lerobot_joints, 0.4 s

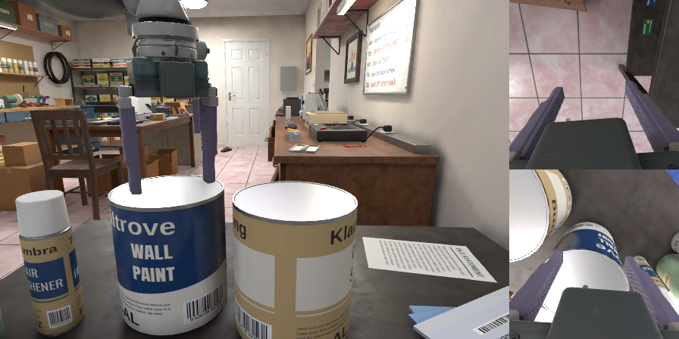R joints -7 47 1 99 49 -90 67, 241 -359 909, -3 5 -100, -87 -49 0, 80. L joints 33 70 -81 128 46 -68 65, 183 242 911, 0 0 -100, 0 -100 0, 80. Torso joints 703. Camera 332 -733 1006, 2 97 -23, 100 -2 -1
{"right_j1.pos": -7.2, "right_j2.pos": 46.8, "right_j3.pos": 0.6, "right_j4.pos": 98.7, "right_j5.pos": 49.2, "right_j6.pos": -90.4, "right_j7.pos": 66.7, "right_grip.pos": 100, "left_j1.pos": 33.4, "left_j2.pos": 70.0, "left_j3.pos": -80.8, "left_j4.pos": 127.9, "left_j5.pos": 46.0, "left_j6.pos": -68.3, "left_j7.pos": 65.0, "left_grip.pos": 100, "t1.pos": 703.1}

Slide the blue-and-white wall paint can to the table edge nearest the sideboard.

{"right_j1.pos": -6.0, "right_j2.pos": 45.9, "right_j3.pos": 2.2, "right_j4.pos": 96.0, "right_j5.pos": 48.8, "right_j6.pos": -90.7, "right_j7.pos": 70.8, "right_grip.pos": 100, "left_j1.pos": 30.9, "left_j2.pos": 76.3, "left_j3.pos": -81.5, "left_j4.pos": 127.5, "left_j5.pos": 45.6, "left_j6.pos": -61.9, "left_j7.pos": 61.8, "left_grip.pos": 100, "t1.pos": 703.1}
